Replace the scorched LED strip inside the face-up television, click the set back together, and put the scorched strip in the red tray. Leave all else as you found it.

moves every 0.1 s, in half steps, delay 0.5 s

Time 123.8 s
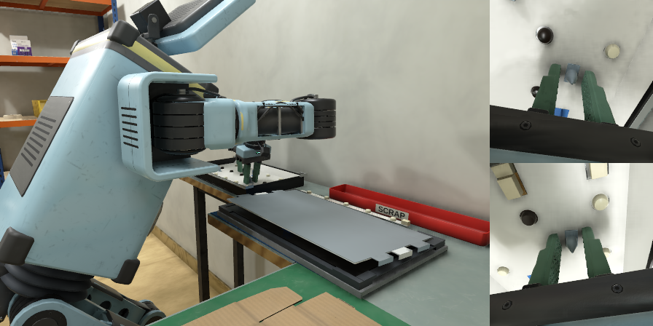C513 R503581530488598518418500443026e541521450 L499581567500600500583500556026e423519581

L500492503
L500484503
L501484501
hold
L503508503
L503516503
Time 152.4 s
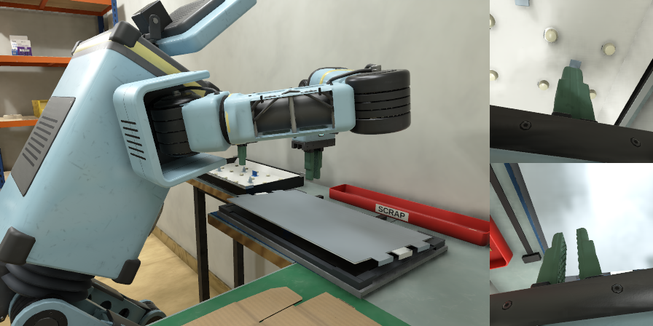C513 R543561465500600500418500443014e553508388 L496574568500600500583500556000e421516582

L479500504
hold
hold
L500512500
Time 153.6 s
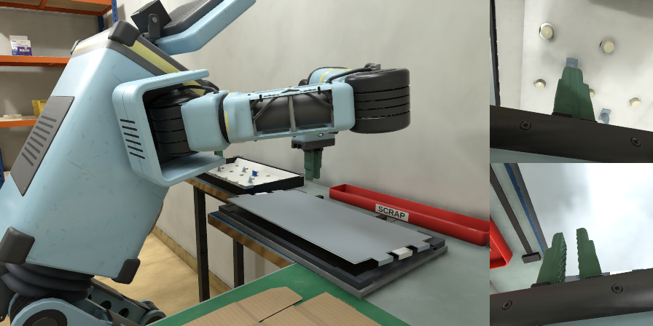C513 R543561465500600500418500443014e553508388 L474576572500600500583500556000e398517586

L550488425e567484490
L560496413
L561500408
L560500410
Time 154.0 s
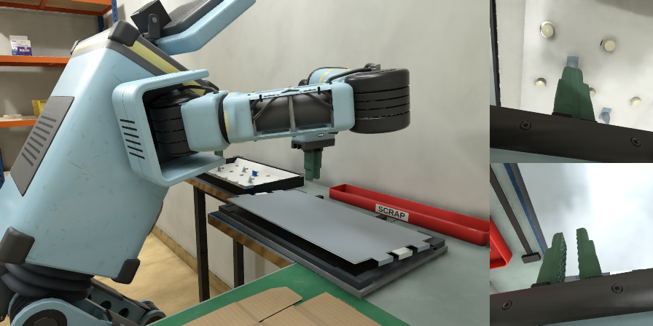C513 R543561465500600500418500443014e553508388 L475576571500600500583500556000e399517586

L560498410e586496468
L557498415e582496464
L553498423e571496464
L539500439
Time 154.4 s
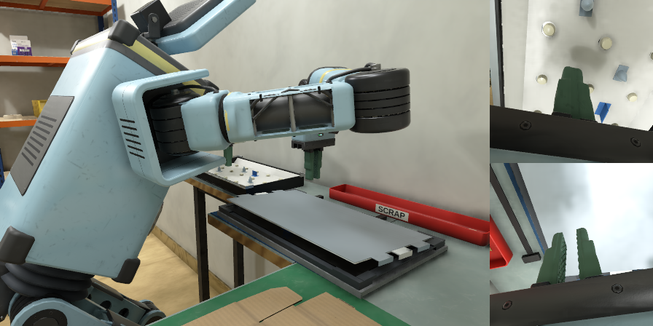C513 R543561465500600500418500443014e553508388 L486573555500600500583500556000e412514585

L527500459
L514502480
L504500493
hold
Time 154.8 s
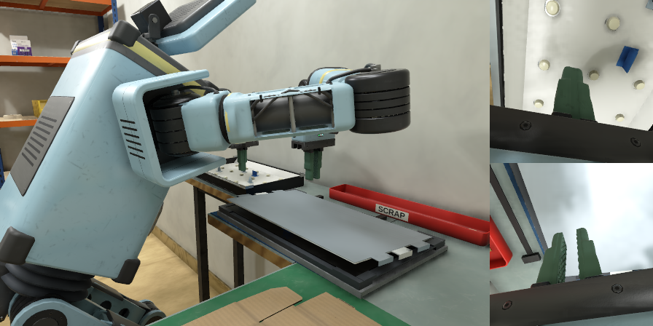C513 R543561465500600500418500443014e553508388 L498573536500600500583500556000e431514578

hold
L501510501
L501522501
L499528501
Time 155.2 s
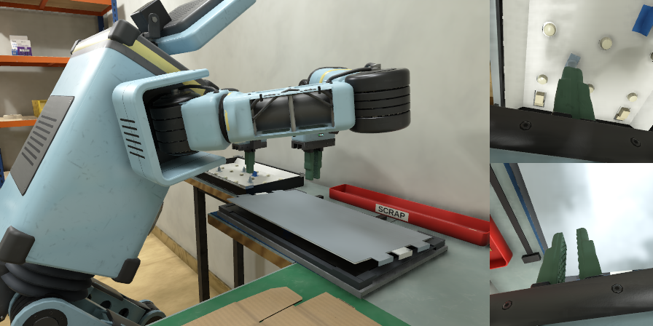C513 R543561465500600500418500443014e553508388 L504573528500600500583500556000e440514572

L499524501
L499518501
L499518501
hold
hold
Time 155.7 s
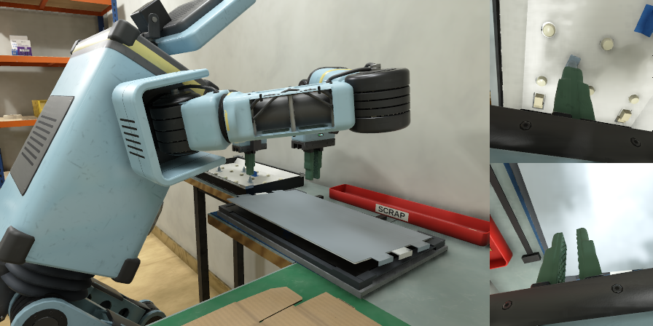C513 R543561465500600500418500443014e553508388 L504575528500600500583500556000e440516572

L499494501
R504500496 L499472496501500501514
R513500468 L503452480500500500500e511470492
R523500435 L503450463e516468487
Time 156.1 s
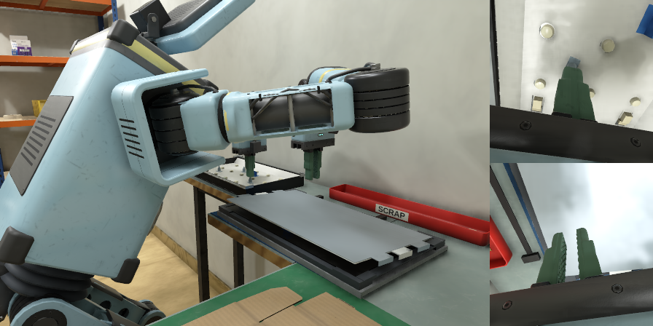C513 R543561465500600500418500443014e553508388 L504576528501600500583500556000e440517573

R533502414 L503464452
R537502407500498500500 L506482446
R536506405 L506496446
R536504405 L505494448
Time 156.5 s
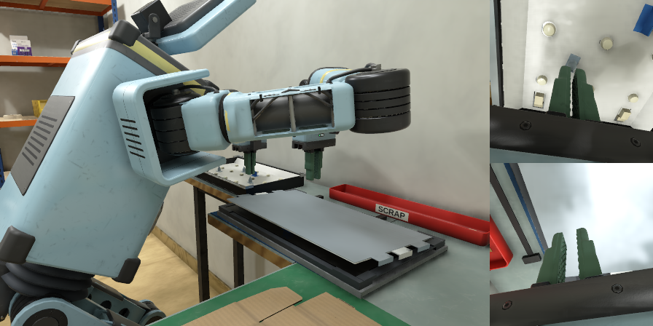C513 R544561464500600500418500443014e553508387 L504573528500600500583500556012e440515572

R537502404 L505494448
R537502404 L506494446
R536504405 L506494446500498500500
R536504405 L506494446e527490470
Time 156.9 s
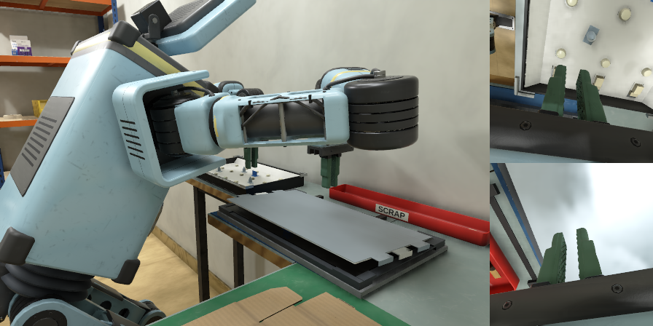C513 R551561445500600501418500443014e547511370 L505566517500600500583500556014e445511568

R537502404 L506494446e528490466
R536502405 L505494448e526494469
R534502413 L505496451e524492468
R532504421 L505498456
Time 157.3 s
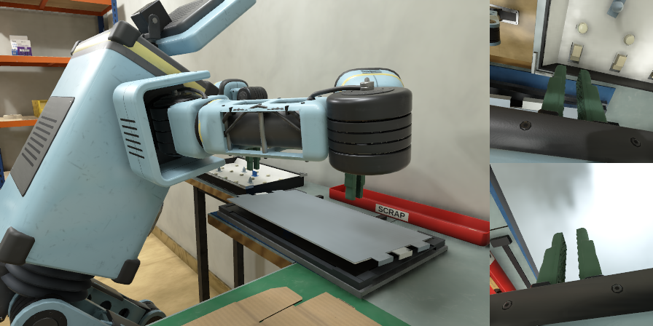C513 R559562424500600500418500443014e537515352 L506565506500600500583500556014e451510563

R524502439 L503494466
R516502459 L502498476
R509500480 L501498487
hold
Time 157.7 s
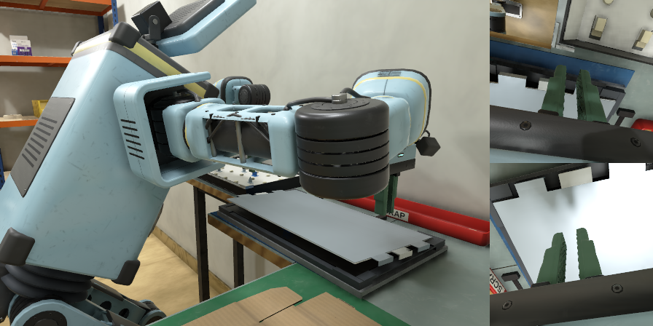C513 R567563404500600500418500443014e526518341 L507564494500600500583500556014e458508555

R500500500499498501500
hold
R500500500500500500500
R500504500 L500504500
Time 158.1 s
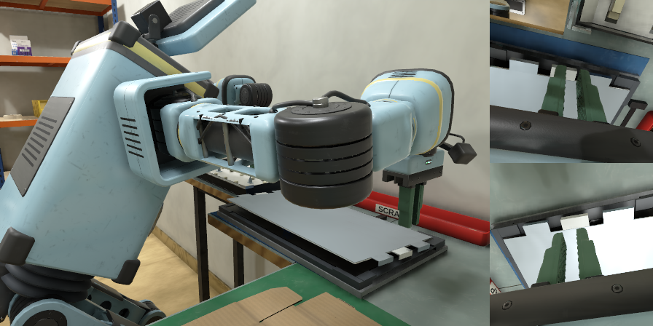C513 R572563392500600500418500443014e520519336 L508563487500600500583500556014e462507550

R501518493499500501500 L499518499497500503500
R504534487496500504500 L499534499494500506500
R507548484494500508500 L499550496494500508500
R504554484494500508500 L499556493496500507500
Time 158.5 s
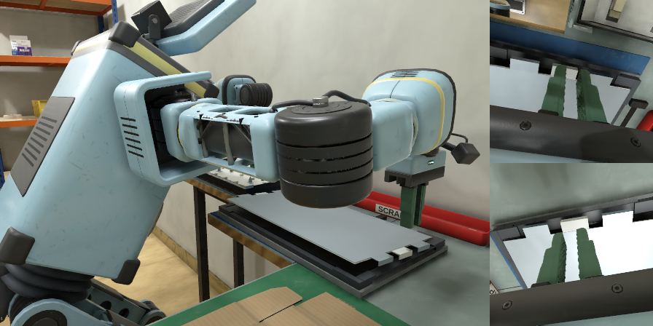C513 R573563392500600500418500442014e520519336 L508563487500600500583500556014e462507550

R501552490496500504500e504508504 L499552493497500506500e501522499
R499540496499500501500 L500540494e503520497
R496520504 L503522492
R493508507 L506508489
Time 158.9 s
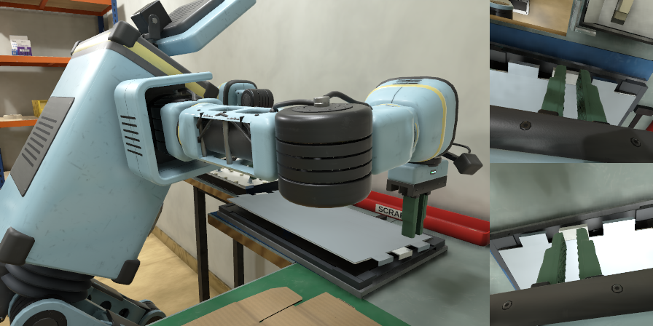C513 R573568390498600498418497442014e520519336 L507568487497600497582504556014e462510550

R493500510 L507500490
R493496510 L507496490
R494482511 L507482490500500497500
R494466511504498499500 L507466490500500494500
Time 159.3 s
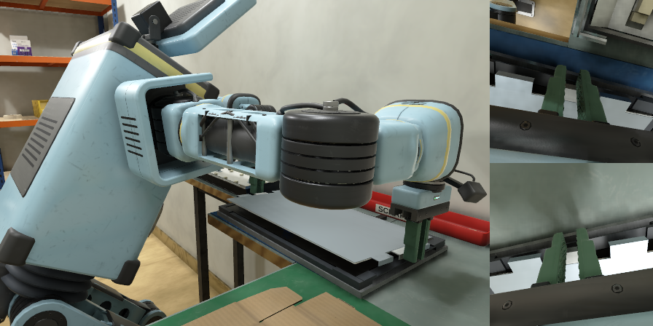C513 R573578388494600495419492442014e521520337 L507578485493600495582508556014e463517549

R493456513509498494500 L506458489501500490500
R491458511511498492500 L504460487503500486500
R493474510509498494500 L506472489
R494490511 L506488489497498494500
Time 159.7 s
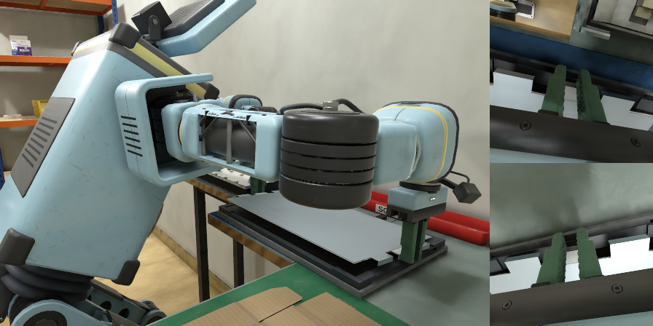C513 R573578389495600494418492443014e521520337 L508578485492600497582508556014e464517547

L507496490
hold
hold
R486498534 L497496508
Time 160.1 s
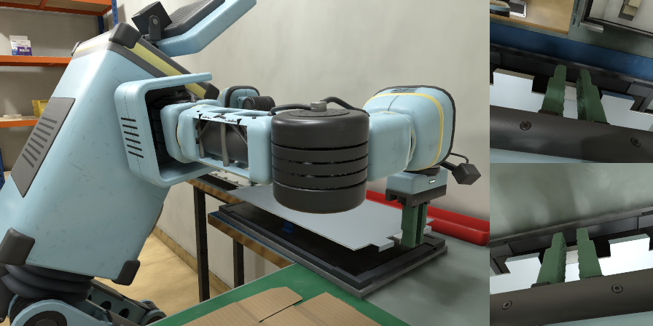C513 R573570389501600498417499443014e518520335 L508571485498600501583501556014e464513547

R477498559 L488496534
R467496583 L480496559e460492554
R461496597e542490531 L476496575
R458500606 L473498583
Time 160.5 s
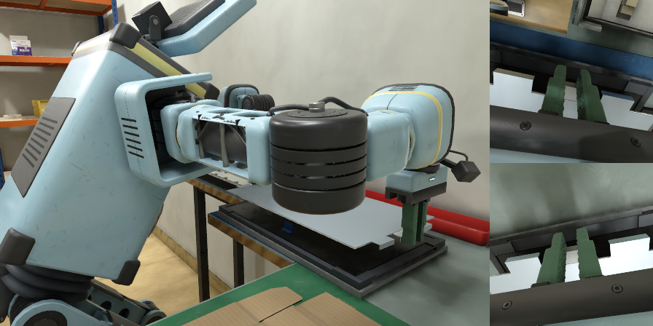C513 R573569389501600498417500444014e518520335 L508570485498600502582500557014e464512547

R455502611 L468500587
R455498614 L468494590e426500565
R454498613e560486564 L468496590e422494560
R454498613e560482575 L470496589
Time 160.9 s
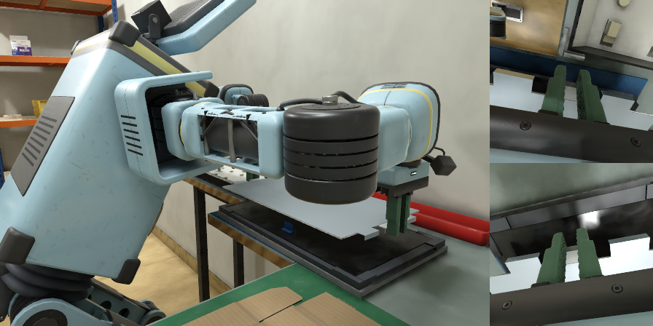C513 R569569400501600498417500444014e521518337 L504570496499600502582500557014e459511554

R457496613504498501500e557482581 L470496589
R455498614e555484589 L468496590497502497500
R454498613e550484596 L468496590
R454498613 L468496590
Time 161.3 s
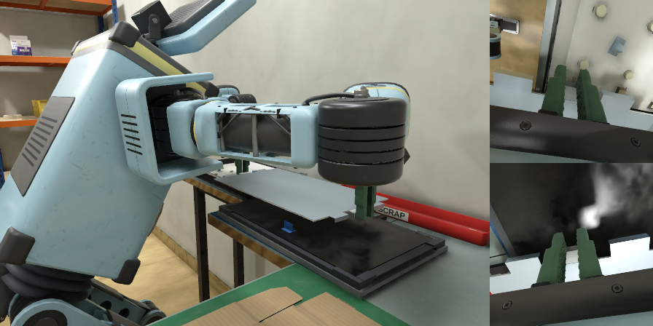C513 R561570421501600498417500444014e533517348 L496570517499600501582500557014e444512569

R454496613 L470494589
R455496614 L470494589
R455498614 L470496589
R454498613e515490609 L470498592e439502510
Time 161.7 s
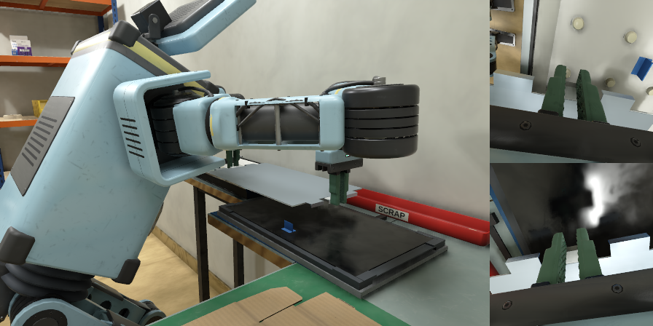C513 R553569443501600498417500444014e545514365 L488570539498600502583500556014e426511580

R454496613e506488612 L470498592e442502507
R455496614 L470496589e450502504
R454498613504498501500 L470496589e455504503
R454496613 L470496589e462504501
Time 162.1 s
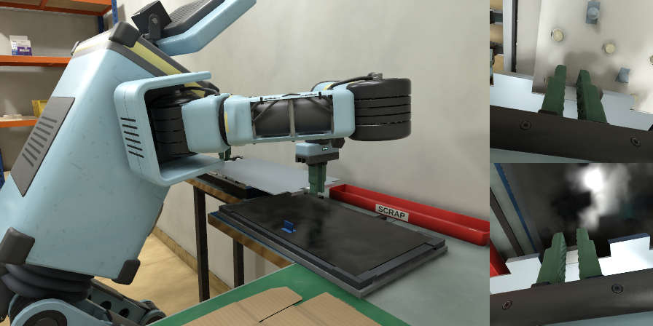C513 R545569465501600497417499444014e553512386 L480570560498600502583500556014e410513585

R456498609 L471498585e472502500
R463504593 L478504569e476502498
R470514572 L487516549e492506500
R479524544 L497524523
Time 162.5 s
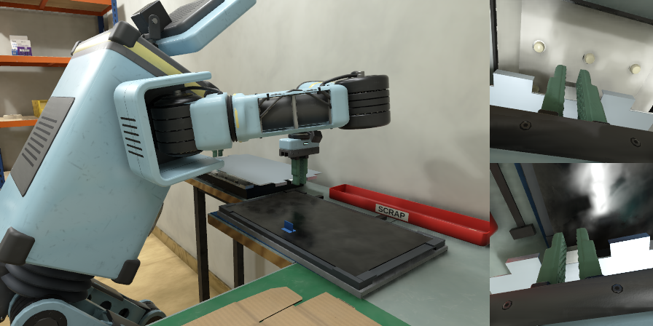C513 R536570487501600497417499444014e554510410 L472570582498600501583501556014e397514587

R486528523 L504526501
R491524511 L509524489
R490518510 L507520487
R490510510 L509510489
